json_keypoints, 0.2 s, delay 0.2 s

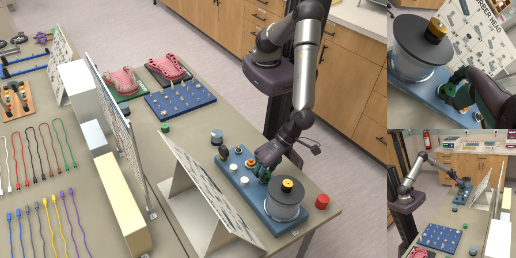R 358 523 79, 7 -8 -99, 98 19 6, 22, tips 16 26 124, 23 65 125, 6 63 125, -10 43 56, -22 42 51. Base. Camera 793 1080 923, -23 -70 -67, -94 35 -5
{"arm": {"points": [349.1, 532.3, 198.2, 336.9, 518.9, 77.7, 378.4, 527.0, 80.1], "thumb": [15.5, 26.3, 124.2], "index": [23.5, 64.5, 125.2], "middle": [6.3, 62.7, 124.6], "ring": [-10.3, 42.7, 56.3], "little": [-22.1, 41.9, 50.9]}, "base": [0.0, 0.0, 0.000]}

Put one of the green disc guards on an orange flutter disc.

{"arm": {"points": [348.6, 532.3, 198.4, 326.5, 516.9, 77.4, 387.8, 528.9, 80.8], "thumb": [15.4, 14.9, 124.1], "index": [23.9, 77.4, 125.2], "middle": [6.4, 77.0, 124.5], "ring": [-10.3, 41.7, 58.3], "little": [-22.1, 40.9, 51.9]}}
